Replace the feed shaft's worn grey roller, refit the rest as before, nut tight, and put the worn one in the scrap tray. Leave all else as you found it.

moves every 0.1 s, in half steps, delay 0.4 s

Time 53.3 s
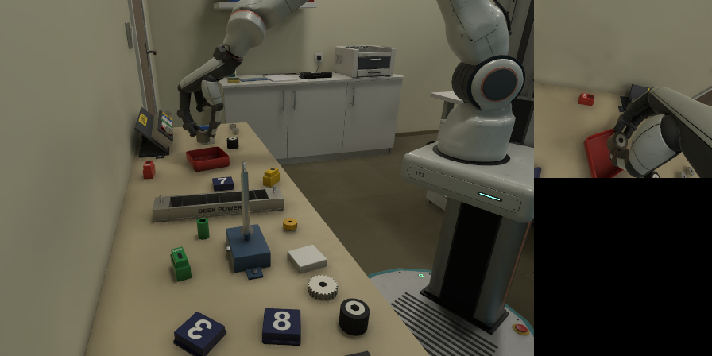C523 R460567484500600500408500539028t521541676i534590677m509590678r485561579l469560572e584456467

R504524499
hold
R503502499
hold
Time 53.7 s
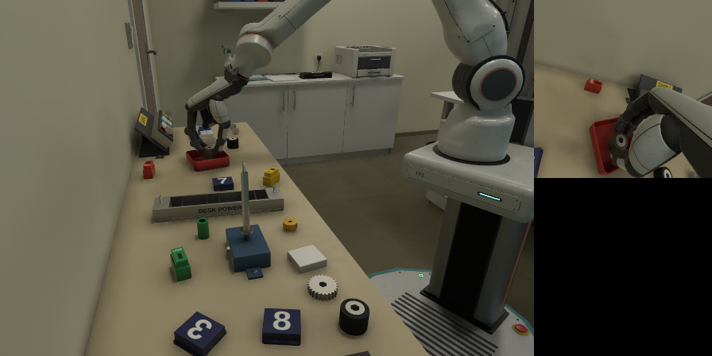C523 R462580486500600500406500534028t521541676i534590677m509590678r485561579l469560572e581458468

Ri499495499
Rt500506499i499498500m500497499
R503500499t500499500i500500499m500500501
Ri500501500m500501500
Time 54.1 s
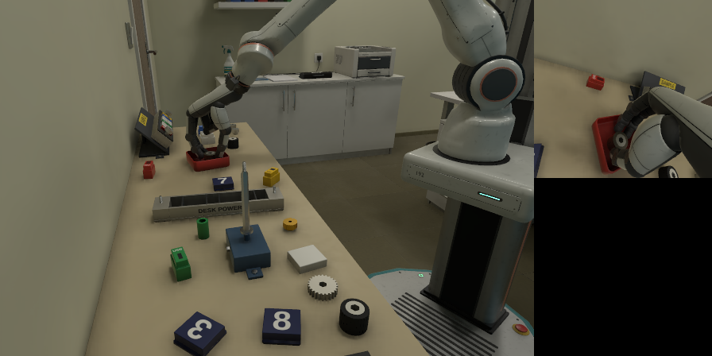C523 R463583486500600500406500534028t521541676i534590677m509590678r485561579l469560572e579459469

Rt500499500i500502500m500502500
R502498501t500498500i500502500m500502499
Rt500497500i500503500m500503500
R502482501t500492500i500509500m500510500r500499502l500499502
R503460499t500492500i500510501m500511500r500497509l501497508
R505440508499494502500m500507499r500498506l501498505
R510434525501486503500r500499503l501498508
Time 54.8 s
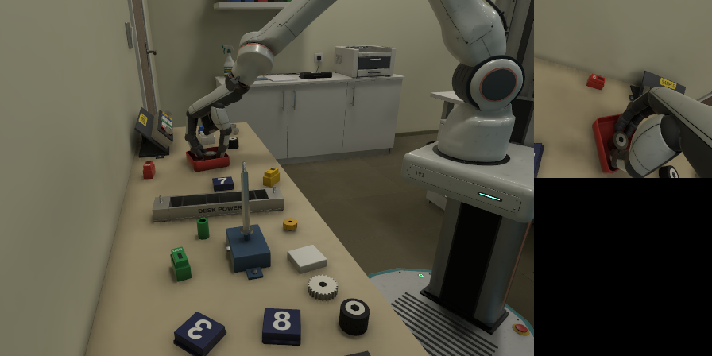C523 R463583486500600500406500534033t521538677i534593677m509593678r485561579l469560572e579459469

R516440538501482503500r501497505l501499506
R520460545499480502500l501499505
R521480552500480500500t501500500r500499504
R520488556500480500500r500501502
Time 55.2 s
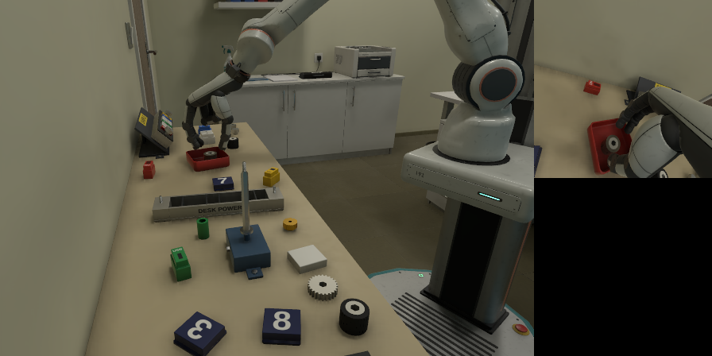C523 R463574487499600500405499531052t521530677i534603678m509603678r486558586l469557578e583457469

R520492556500478500500r500501502
R520496561500476500500r500501502
R524502564500476500500
R525512566501476498500
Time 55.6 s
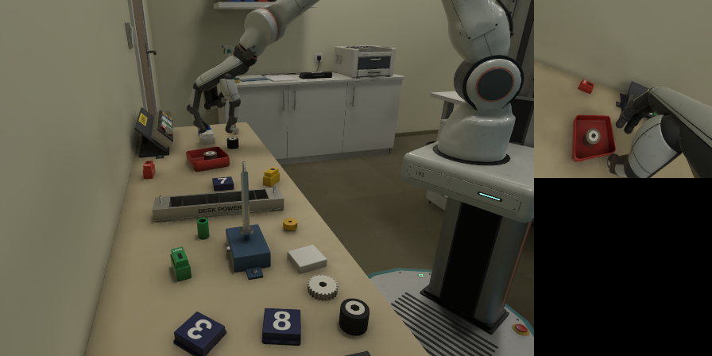C523 R467567498498600501401498517052t521530677i534603678m509603678r486556591l470555584e589454472

R523528570501474498500
R522544561499478497500
R514550537499486497500
R507538511501492498500
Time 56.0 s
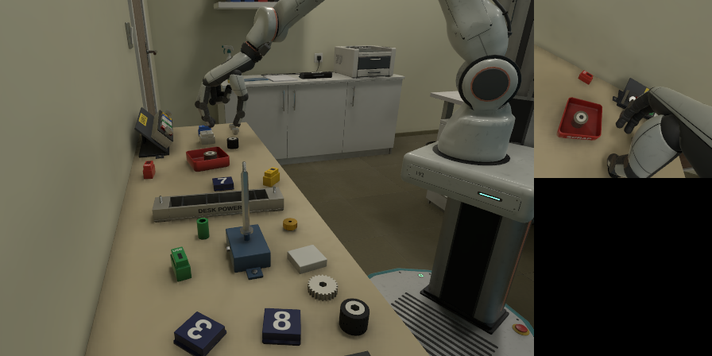C523 R471567511498600501400498499052t521530677i534603678m509603678r486557593l470555584e590455478

R504520501
hold
hold
R503510499t500502500i500496499m500498500
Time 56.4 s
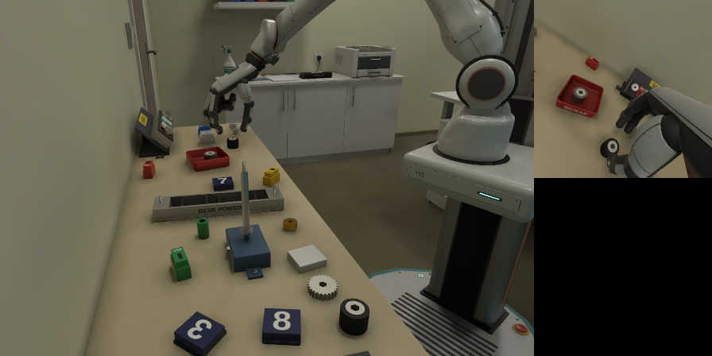C523 R475576522500600500401500485052t521530677i534603678m509603678r486557593l470555584e585460487

R505520498t500505500i500494499m500496500
R505524498i500495500m500496500
R504522499t500504500i500496500m500496500
R503518499t500504500i500496500m500496500
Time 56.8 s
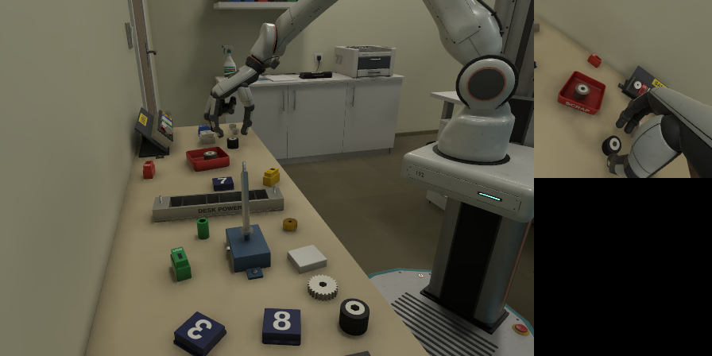C523 R475578522500600500401500484052t521530677i534603678m509603678r486557593l470555584e584461488

R503512499t500504500i500495500m500496500
R501504498t500504500i500496500m500496500
Rt500504500i500496500m500496500
Rt499504500i500496500m500496500
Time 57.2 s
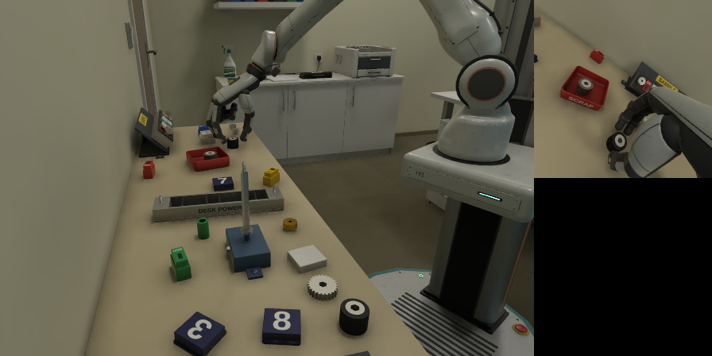C523 R476583522500600500401500484041t522535677i534596678m509598678r486557593l470555584e582462489

Rt499501500i500496500m500496500
R502494501t500501500i499500500m500501500
R502488501t501507498i499498499m500499499r500500499l500500499
R503472499t501513497i499496499m500496499r500500496l500501497
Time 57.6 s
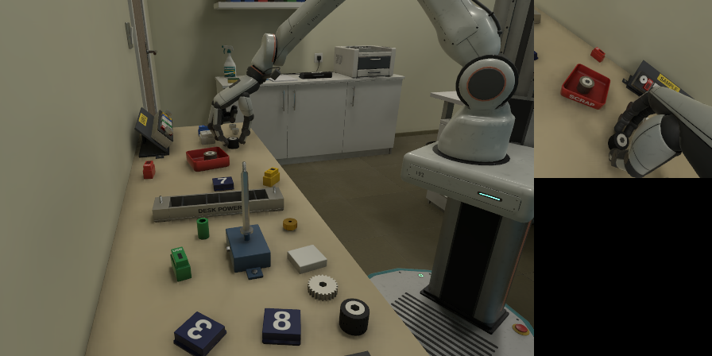C523 R475585522500600500401500484031t522540677i534591678m509593678r486557593l470555584e582463489

R501454498t502516496i499493498m499493498l501501496
R503428497504494508500t501514497i499492498r500500496l501501496
R506412489505486515500i499491497m500492497r500500496l501501497
R510406467508480520500r499500496l501501497
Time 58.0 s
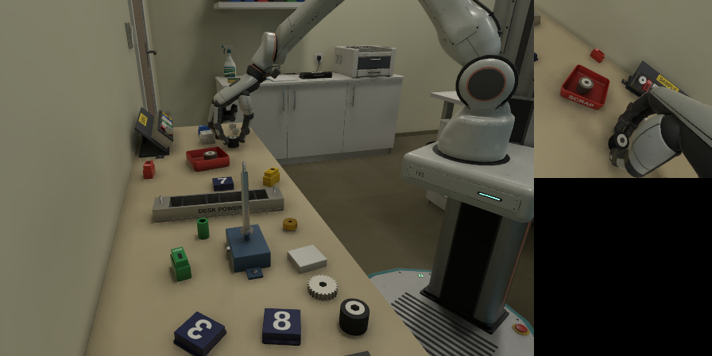C523 R476583522500600500401500484029t521541676i533591678m509592678r486557593l470556584e582462489

R512410443508476520500t501514496i499492498r499501496l500501497
R517424419508474518500r500501496l500501497
R518440404507474515500
R517456395505472515500r500501497l500501497
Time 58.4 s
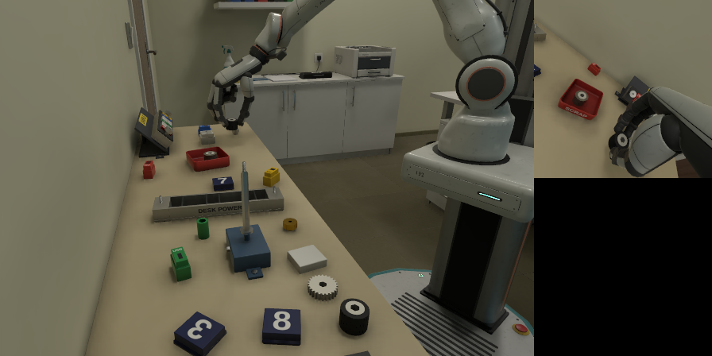C523 R476567520492600503403493478027t522542677i534589678m509591678r486557587l470557579e589457485

R518464394504470512500
R518472392503468510500r499502498l500501498
R516474391503466510500
R514480390502466507500
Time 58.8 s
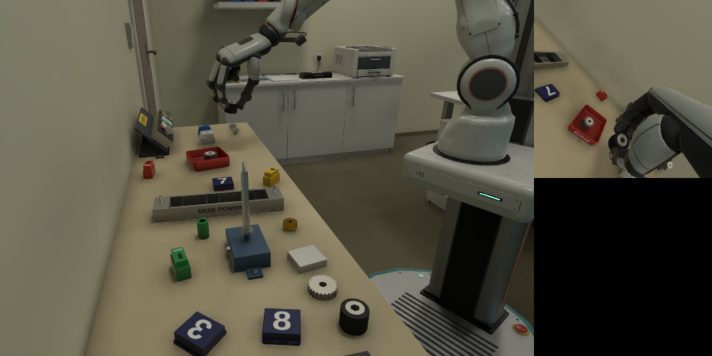C523 R478551503477597507411482459027t522542676i534589678m509591678r486558583l470558575e602450476

R515482388501466503500r500502499
R515486388502466501500
R515488388503466499500
R513490388501466496500
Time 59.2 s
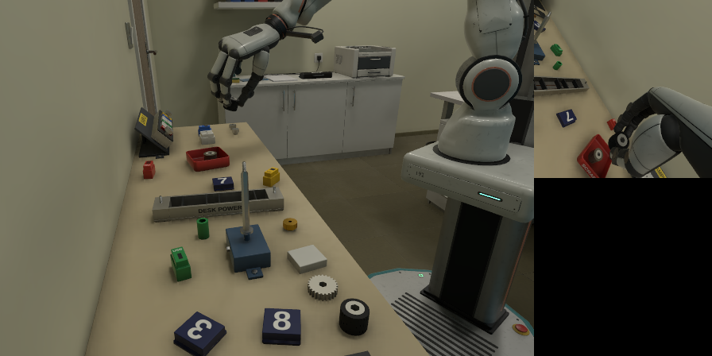C523 R481545479467594505425477438027t522542676i534589678m509591678r486559580l469560573e611446469

R513490390500466494500
R513492390502466490500
R511494387502468488500
R511496389503470486500
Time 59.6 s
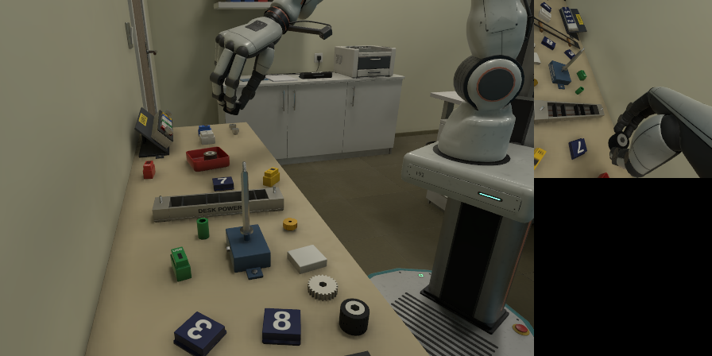C523 R484542455466594500443479420027t522542676i534589678m509591678r486561580l469560573e613446466

R511496389504470484500
R510496385504470482500
R510498386505472481500
R510498385506476479500
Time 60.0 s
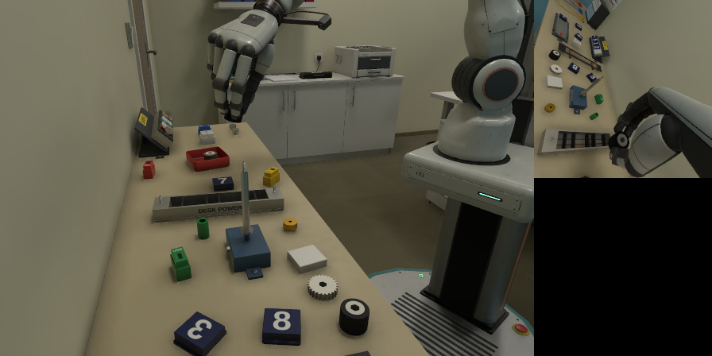C523 R487540431473596495462485409027t522542676i534589678m509591678r486561580l469560573e609446463

R509498388507478481500
R509498395506482483500
R509500405503488486500
R508500431500494494500
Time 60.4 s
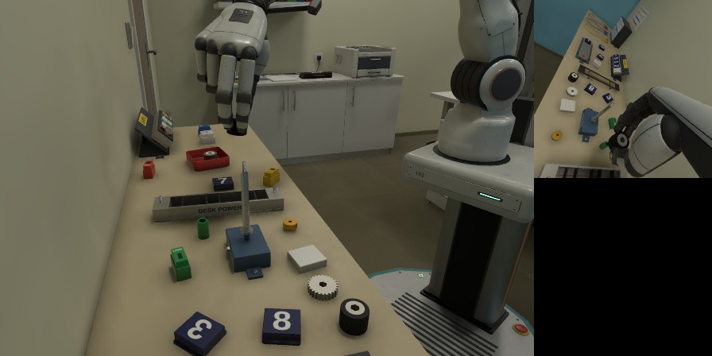C523 R489540406488599496482494402027t522542676i534589678m509591678r486561580l469560573e598450458

R509498452
R506496477
R502498494
hold
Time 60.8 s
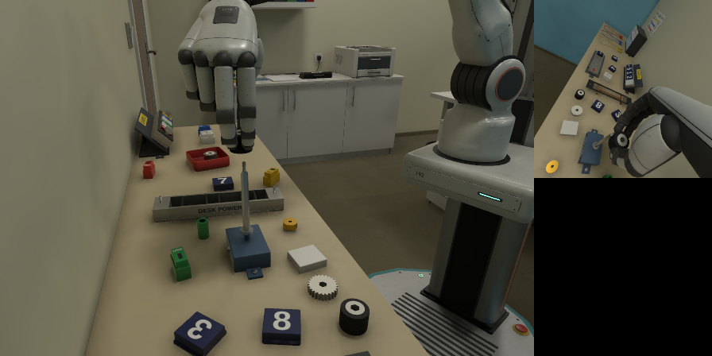C523 R492540384500600501493501400027t522542676i534589678m509591678r486561580l469560573e586456449

hold
hold
hold
hold
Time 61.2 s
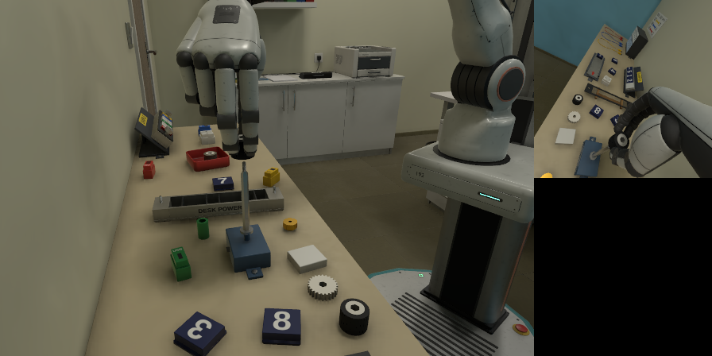C523 R493540379500600500494500400027t522542676i534589678m509591678r486561580l469560573e585457447

R501498504
hold
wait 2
R504512501
R506524502500502500500
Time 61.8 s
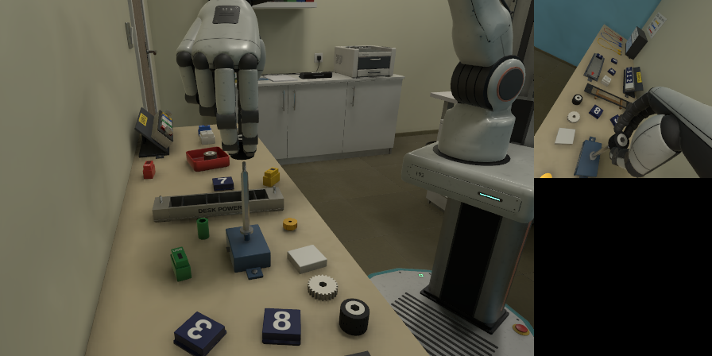C523 R492540380500600500493500400027t522542676i534589678m509591678r486561580l469560573e585457447

R504530501
R502530501
R502536501
R502540501
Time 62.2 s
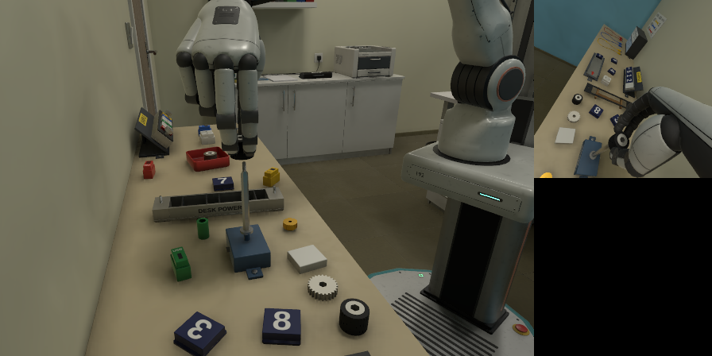C523 R492541380499600500493500400027t522542676i534589678m509591678r486561580l469560573e585457447

R504554501
R502572501
R502578501
R501574503
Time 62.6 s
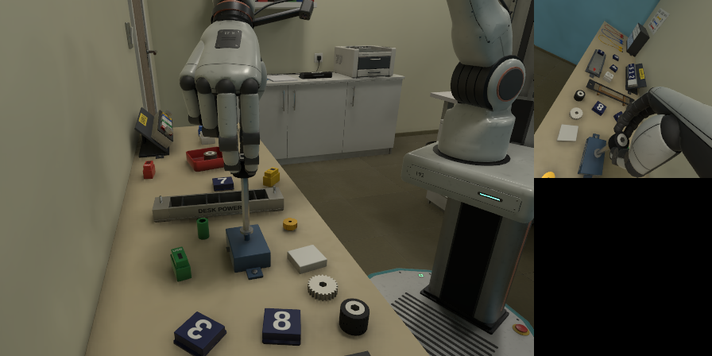C523 R493548380500600500493500400027t522542676i534589678m509591678r486561580l469560573e584458447

R501558503
R502538501
R504518501
hold
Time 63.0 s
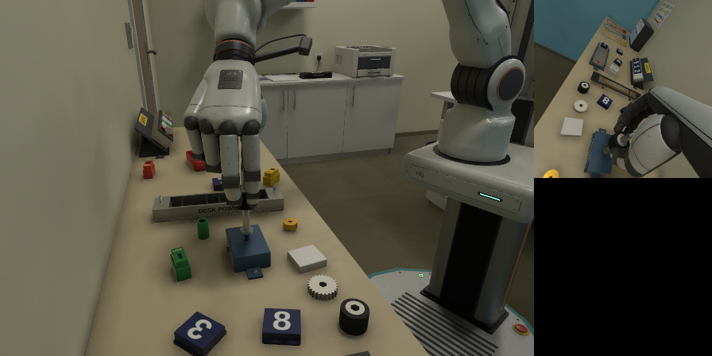C523 R493563380500600500493500400027t522542676i534589678m509591678r486561580l469560573e580460445

hold
R502500501t501511498i499495499m500495499
Rt500504499i500498499m500498499
Rt500499500i500501500m500501500
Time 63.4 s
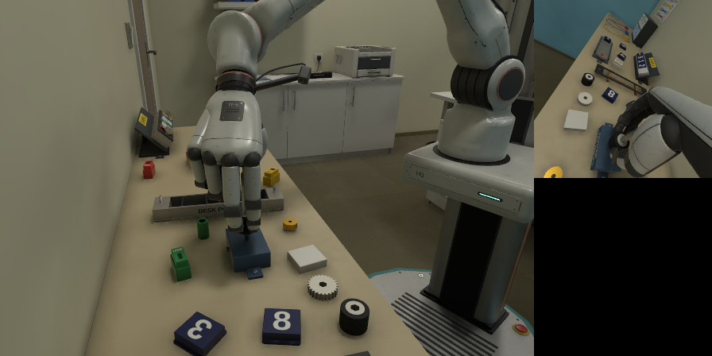C523 R493572380500600500492500400027t522542676i534589678m509591677r486561580l469560573e578463444

R501500503t500499500
Rt500499500i500502500m500502500
R502494501t500498500i500503500m500502500
R502474501t500497500i500503500m500503500
R502448501t500498500r500500501l500500501
R501420503i500503500m500501500r500498506l500500504
R499404502r500498505l501497507
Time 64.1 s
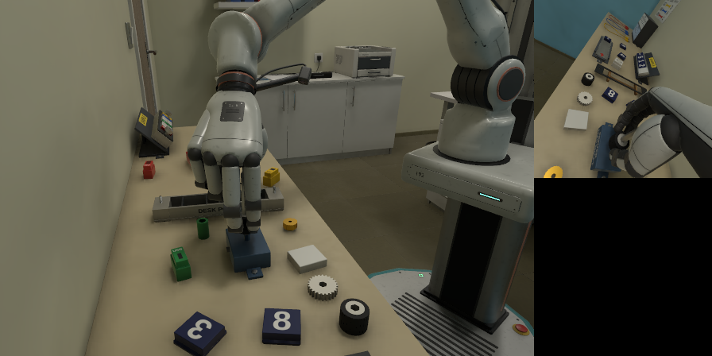C523 R493572380500600500492500400031t521539677i534591678m509593677r486561580l469560573e578463444

R492394505r500496506l502495506
R479400516501502498500r500497505l501497505
R453428536501510498500r500498505l500499505
R428464552501520498500
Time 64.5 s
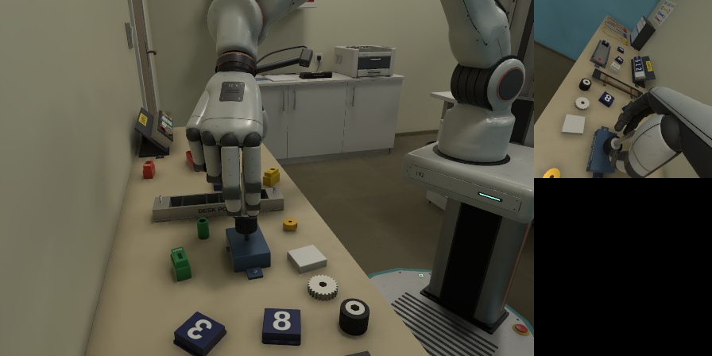C523 R493563380499600500492500400037t521537677i534594678m509596677r486560582l469560574e581460446

R425516554501528498500r500500503
R433556548500536500500r500501502l501500501
R456586533499538502500r500501502
R476598519501538503500
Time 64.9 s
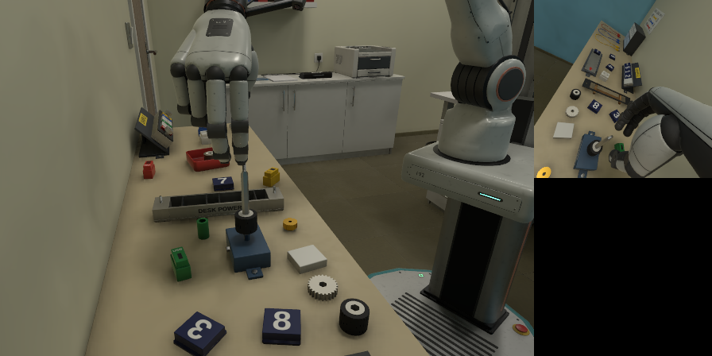C523 R487542384499600500489500401037t521537677i534596678m509596677r486556590l470555582e583458448

R490602509501534503500
R496596505501528504500
R501580503501518504500
R504562501501510503500
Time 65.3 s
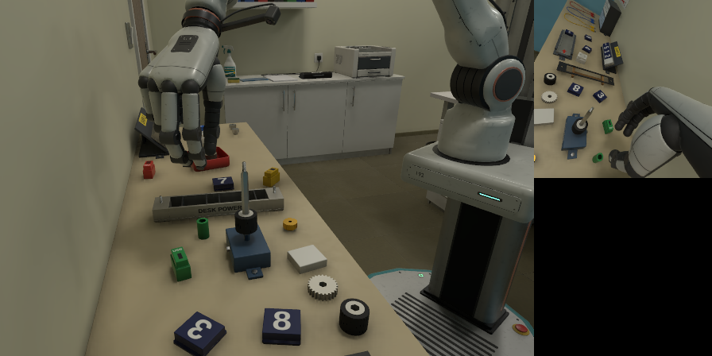C523 R473552393501600500466500406038t521537677i534596678m509596677r486557593l470555584e577462450

R504532501
R502510501499502502500
hold
hold
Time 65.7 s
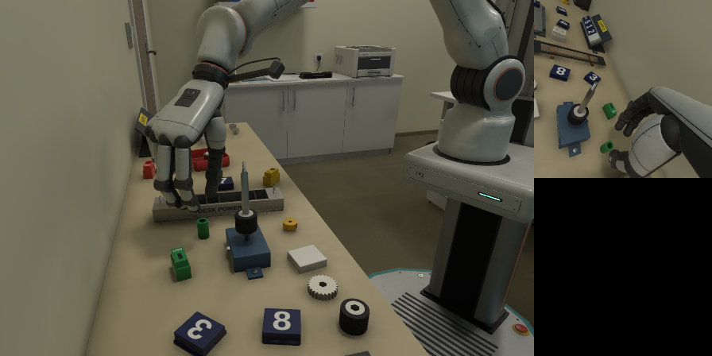C523 R472572394501600500447500415038t521537677i534596678m509596677r486557593l470555585e575464449

hold
hold
R503498499
hold
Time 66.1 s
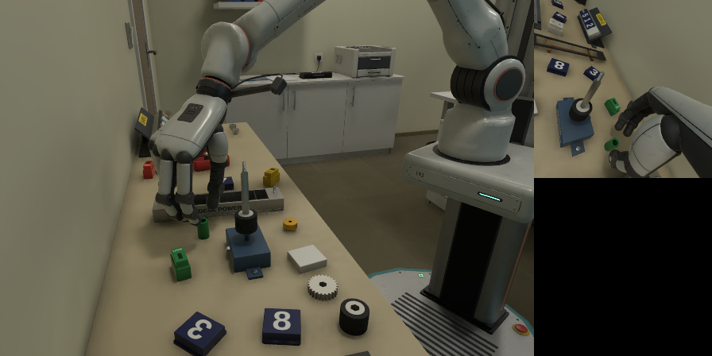C523 R472577394500600500445500416038t521537677i534596678m509596677r486557593l470555585e574464448

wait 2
R502510501t500505500i499495500m500496500
R504522499
R504526499t500505500i500495500m500496500
R502520501t500504500i500495500m500496500
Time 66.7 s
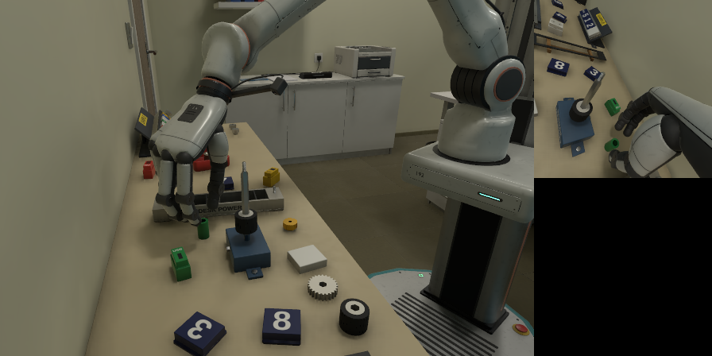C523 R472577394500600500445500416038t521537677i534596678m509596677r486557593l470555585e574464448

R501514503t500504500i500495500m500496500
R502512501t500504500i500495500m500496500
Rt500504500i500495500m500496500
Rt500504500i500495500m500496500
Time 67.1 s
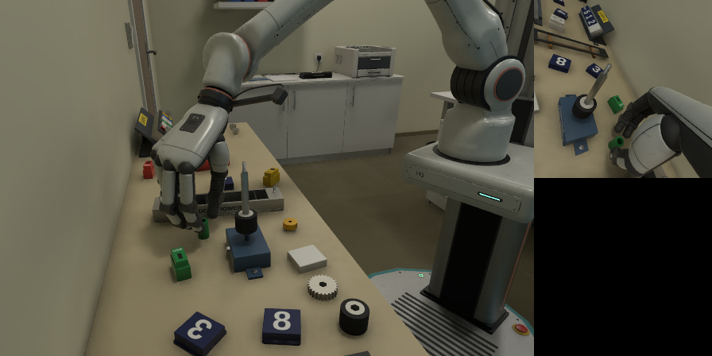C523 R472581394500600500445500416027t521542677i534590678m509591677r486557593l470555585e573466448

Rt500504500i500495500m500496500
Rt500499500i500494500m500495500
Rt500503499i500498499m500499499
Rt501510497i499498498m499498498r500501497l500501497
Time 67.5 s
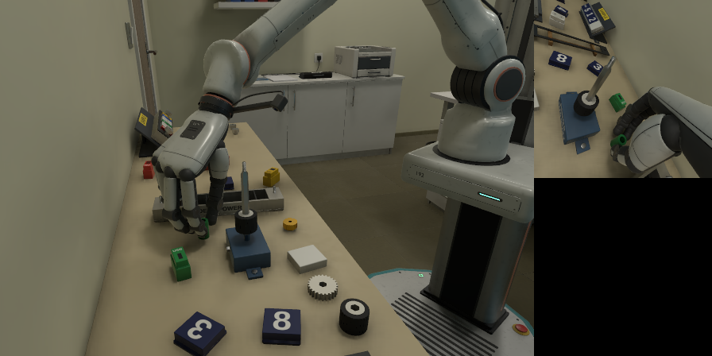C523 R472584394500600500445500416016t522548677i534584678m509586678r486557593l470555585e572467447

R501496503t501517495i499496498m499496498r500500496l501500496
R501490503i498494498m500495498r500500496l501501496
R502474501m500493497r500500496l501501496
R503456499i498493498r500500496l501501496
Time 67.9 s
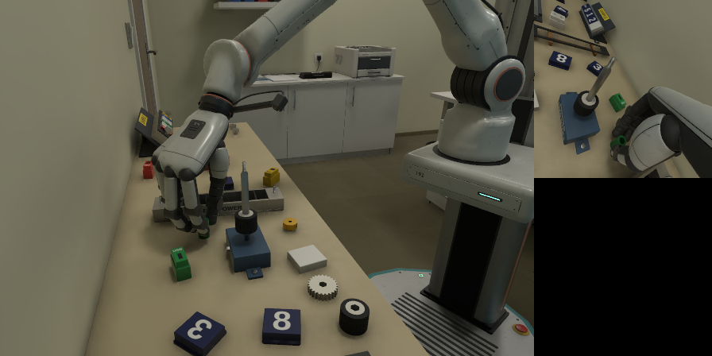C523 R472584394500600500445500416013t522547677i534580678m509583677r486557593l470555584e572466447

R500432500r500501496l500501497
R500416500r499501496l500501497
R502402501
R507396498r499501496l500501497
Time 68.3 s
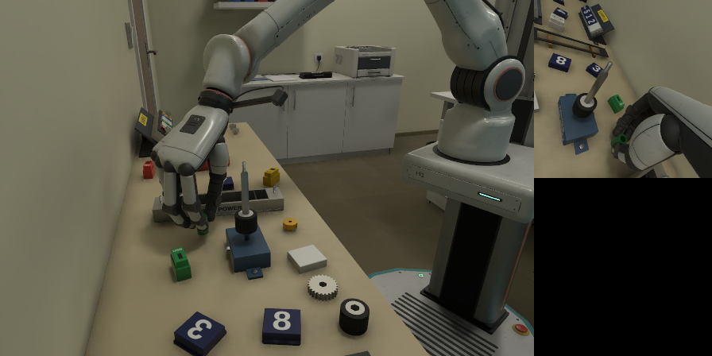C523 R472580394500600500445500416010t522551676i533581678m509584677r486557587l470557579e573466448

R511392493
R520394486
R539412474r500502499l500501499
R559434462
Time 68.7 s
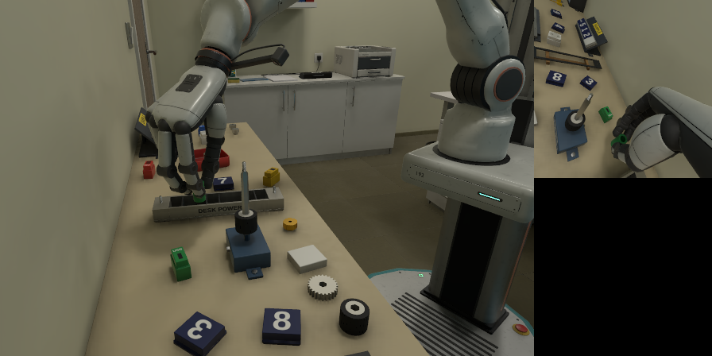C523 R472562394500600500445499416010t522551676i533581678m509584677r486558583l470558575e578461449

R570464453
R568490454t500512496r500502499
R556502463
R539500474
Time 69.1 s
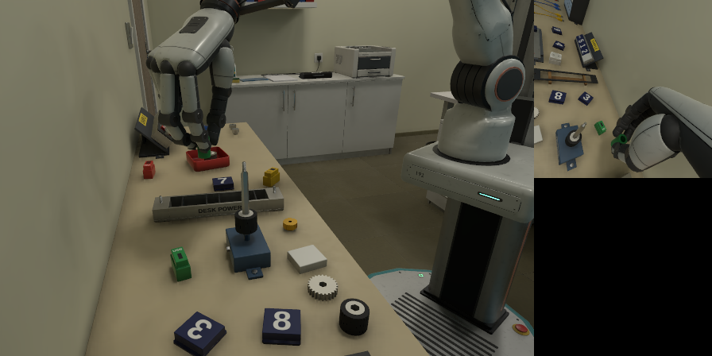C523 R478541390500600500445499416010t522551676i533581678m509584677r486559580l469559573e587455450

R521498489
hold
hold
R502498501
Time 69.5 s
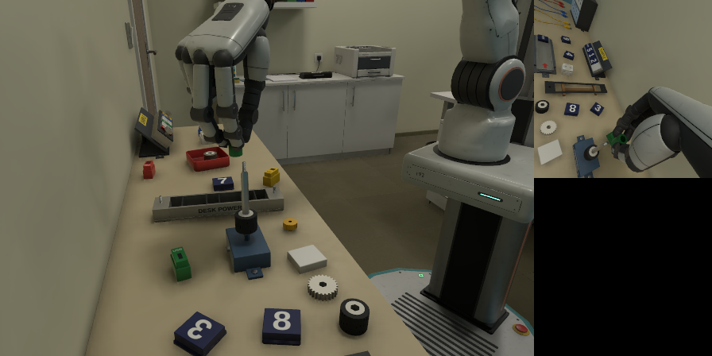C523 R491539381500600500445500416010t522551676i533581678m509584677r486561579l469559573e597451450

hold
R506502502
R507506505
R505514504
